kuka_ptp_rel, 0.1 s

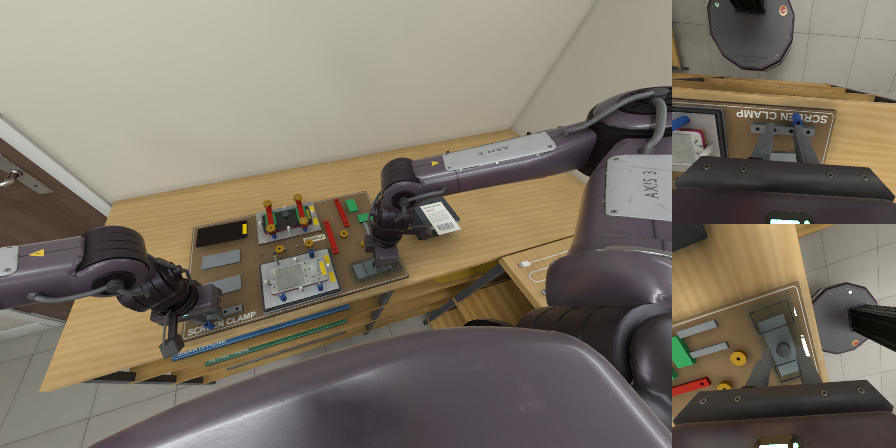R joints 105 52 -124 124 -66 -5 80, 368 -208 64, 0 0 -100, -98 20 0, 34. L joints 119 53 -140 132 -58 -4 -21, 336 227 69, 0 -1 -100, 1 100 -1, 27. Torso joints 774. Base. Camera 126 -19 626, 57 -16 -81, -27 -96 0

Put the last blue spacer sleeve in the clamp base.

R: PTP_REL {A1 -0.13, A2 -0.05, A3 -0.06, A4 -0.13, A5 0.12, A6 -0.08, A7 -0.09}
L: PTP_REL {A1 -1.07, A2 1.56, A3 0.55, A4 -0.22, A5 -0.58, A6 -0.86, A7 0.46}
SET_torso({t1 0.8})
